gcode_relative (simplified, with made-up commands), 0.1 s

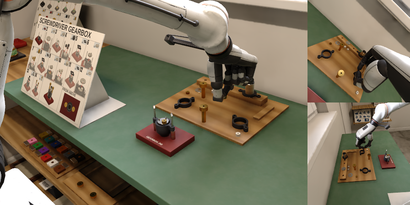R 693 -140 92, 2 0 -100, 99 17 2, 0, tips 24 53 155, 26 79 157, 9 64 89, -14 61 80, -31 59 72. Base. Camera -20 -633 566, 58 65 -49, 71 -70 -8

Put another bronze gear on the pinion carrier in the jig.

G91 G1 X-18.7 Y10.3 Z4.0 A0.0 B0.0 C-1.1 S0.0
